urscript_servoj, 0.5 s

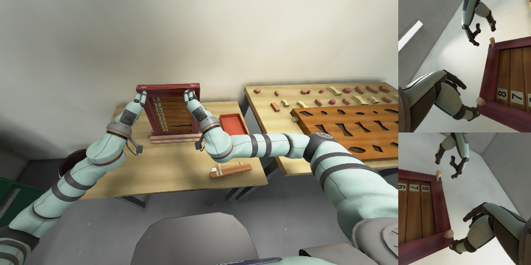R joints 58 43 -68 124 -22 -82 77, 525 -36 1043, 97 -6 -22, 21 61 77, 33, tips 12 8 104, 13 70 105, 5 37 62. L joints 24 44 -28 128 -29 -36 48, 529 148 1045, 98 0 -21, -17 61 -77, 32, tips 13 -9 104, 13 -70 105, 5 -37 62. Torso joints 229. Base. Camera 147 -8 1345, 60 -8 -80, -11 -99 2
servoj([1.0160, 0.7489, -1.1874, 2.1679, -0.3840, -1.4293, 1.3493]) # right
rq_move(151) # right
set_thumb([0.012, 0.008, 0.104]) # right
set_index([0.013, 0.070, 0.105]) # right
set_middle([0.005, 0.037, 0.062]) # right
servoj([0.4158, 0.7610, -0.4854, 2.2427, -0.5116, -0.6310, 0.8310]) # left
rq_move(154) # left
set_thumb([0.013, -0.009, 0.104]) # left
set_index([0.013, -0.070, 0.105]) # left
set_middle([0.005, -0.037, 0.062]) # left
set_torso([0.229])
set_base([0.000, 0.000, 0.0000])

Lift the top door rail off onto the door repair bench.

servoj([1.0077, 0.6336, -0.9218, 2.2430, 0.1306, -1.6257, 1.2938]) # right
set_index([0.012, 0.070, 0.105]) # right
servoj([0.5965, 0.7834, -0.4449, 2.3559, 0.1915, -1.1298, 0.8548]) # left
rq_move(153) # left
set_thumb([0.013, -0.008, 0.104]) # left
set_index([0.013, -0.071, 0.105]) # left
